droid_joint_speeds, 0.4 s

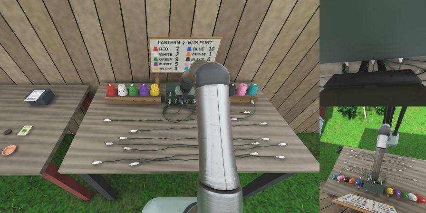R joints -1 48 -3 81 4 38 -3, 702 -3 57, 23 1 -97, 0 -100 0, 22. Torso joints 491. Base. Head 0 46. Camera 13 150 704, 70 0 -72, 0 -100 0

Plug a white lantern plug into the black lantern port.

[0.03, -0.20, -0.09, 0.13, 0.03, 0.07, 0.14, 0.80, 0.000, 0.000, 0.000, 0.000, 0.00, 0.00]
